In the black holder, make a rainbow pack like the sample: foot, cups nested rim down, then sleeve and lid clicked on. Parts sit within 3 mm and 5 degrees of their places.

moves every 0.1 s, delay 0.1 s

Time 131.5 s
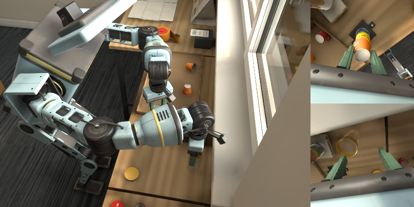C546 R535707385500600500481500402079e460664373 L503709440500600500407500464039e494669515

hold
hold
hold
L500505500
L500510500
L500518500e501507502
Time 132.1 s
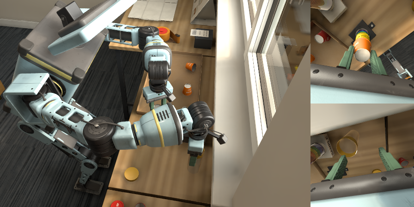C546 R535707385500600500481500402079e460664373 L503710440500600499407500464039e495671515

L500523500e502508503
L500524501
L500521501
L500512500
L499508500500500500517
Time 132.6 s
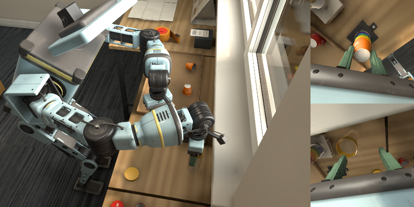C546 R535707385500600500481500402079e460664373 L503720440500600499407500464039e495675517

L500504500
hold
hold
hold
hold
L500492500
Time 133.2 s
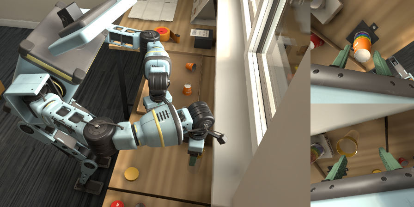C546 R535707385500600500481500402079e460664373 L503722440500600499407500464056e495676517

L500483500
L501473502500499500500
L504468507500498500500
L511476518500496500500
L518490530500493500493
